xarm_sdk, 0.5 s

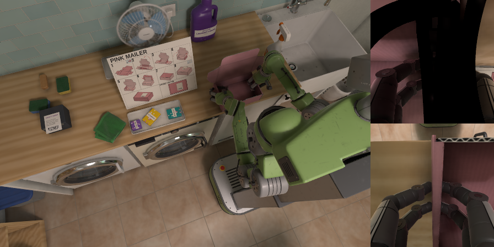R 446 -75 933, 7 0 -100, 0 100 0, 3, tips 18 -5 143, 18 14 144, -18 13 144, -18 -5 143. L 485 148 934, 77 -3 -64, 4 100 0, 15, tips 18 19 145, 18 -12 143, -18 -13 143, -18 18 145. Base. Camera -34 549 2021, 34 -14 -93, -34 -94 2
right.set_servo_cartesian([445.5, -74.7, 932.6, 179.9, 4.1, -179.8])
right.set_gripper_position(18)
right.move_thumb(18.5, -4.9, 143.0)
right.move_index(18.4, 13.7, 143.7)
right.move_middle(-18.4, 13.0, 143.5)
right.move_ring(-18.4, -5.5, 143.0)
left.set_servo_cartesian([484.9, 148.2, 933.6, -179.8, 50.3, 177.9])
left.set_gripper_position(103)
left.move_thumb(18.4, 18.8, 144.9)
left.move_index(18.4, -12.5, 142.6)
left.move_middle(-18.4, -12.7, 143.3)
left.move_ring(-18.4, 18.0, 144.8)
base.move(0.0, 0.0, 0.0)

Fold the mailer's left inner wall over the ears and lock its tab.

right.set_servo_cartesian([445.8, -74.6, 932.6, 179.9, 4.1, -179.8])
right.set_gripper_position(0)
right.move_thumb(18.9, 14.0, 131.9)
right.move_index(18.4, -16.5, 125.6)
right.move_middle(-18.4, -19.1, 123.5)
right.move_ring(-17.4, 26.6, 120.2)
left.set_servo_cartesian([484.9, 148.1, 934.5, -179.7, 51.5, 177.9])
left.set_gripper_position(176)
left.move_thumb(18.4, 22.8, 145.9)
left.move_index(18.4, -20.9, 145.4)
left.move_middle(-18.4, -21.4, 145.3)
left.move_ring(-18.4, 21.1, 145.5)
base.move(-0.1, 0.0, 0.0)
